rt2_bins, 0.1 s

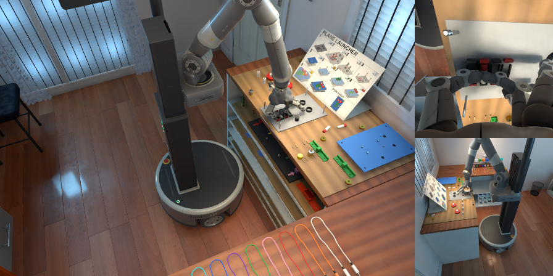R 423 -182 828, 10 1 -100, 99 4 10, 0, tips 0 -15 157, 30 117 163, 0 6 155, -30 117 163. Base. Camera -220 -1150 1955, 16 63 -76, 95 -31 -5

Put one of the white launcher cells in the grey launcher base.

0 130 130 136 128 128 131 234 128 116 135 128 131 126 128 140 134 128 130 126 128 128 128
